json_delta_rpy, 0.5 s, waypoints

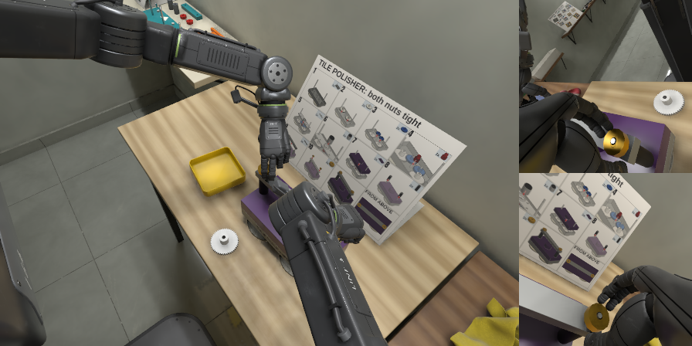R 504 -101 171, 5 0 -100, 97 -22 5, 36, tips 12 15 105, 20 64 106, 5 64 105, -8 34 56, -18 33 50. L 502 111 171, -1 0 -100, 56 83 -1, 37, tips 13 -14 104, 19 -64 106, 5 -64 105, -8 -34 56, -18 -33 50. Base. Camera 213 -239 724, 38 49 -79, 80 -60 0

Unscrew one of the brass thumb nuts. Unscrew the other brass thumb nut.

{"right": {"position": {"x": 1.2, "y": 1.6, "z": -2.0}, "rotation": {"roll": 0.1, "pitch": 2.5, "yaw": 2.0}, "grip": 0.27, "thumb": {"thumb_x": 1.0, "thumb_y": 8.9, "thumb_z": -1.0}, "index": {"index_x": 0.1, "index_y": -7.0, "index_z": -0.9}, "middle": {"middle_x": 0.0, "middle_y": -5.5, "middle_z": -1.0}, "ring": {"ring_x": -0.1, "ring_y": 0.1, "ring_z": -0.5}, "little": {"little_x": 0.2, "little_y": 0.0, "little_z": -0.1}}, "left": {"position": {"x": -4.8, "y": 3.6, "z": -2.0}, "rotation": {"roll": 0.3, "pitch": -0.9, "yaw": 1.9}, "grip": 0.29, "thumb": {"thumb_x": 0.1, "thumb_y": -7.1, "thumb_z": 0.1}, "index": {"index_x": 0.2, "index_y": 6.9, "index_z": 0.0}, "middle": {"middle_x": 0.0, "middle_y": 7.5, "middle_z": 0.0}, "ring": {"ring_x": -0.1, "ring_y": -0.1, "ring_z": -0.3}, "little": {"little_x": 0.1, "little_y": 0.0, "little_z": 0.1}}, "base": {"forward": 0.3, "left": 0.0, "turn_left": 0.0}}
